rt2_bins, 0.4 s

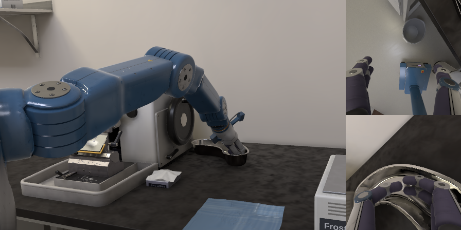R 621 -787 31, 51 -49 -71, -86 -29 -42, 0, tips 0 -10 129, 12 7 130, -12 7 130. L 659 225 98, 0 0 -100, 0 -100 0, 126, tips 0 75 145, 12 -74 147, -12 -74 147. Camera -579 -203 416, 93 -30 -19, -32 -95 -6

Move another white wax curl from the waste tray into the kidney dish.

0 128 128 128 128 128 128 227 128 123 129 128 134 128 128 134 128 128 128 128 128 128 128 0 128 128 128 128 128 128 128 128 128
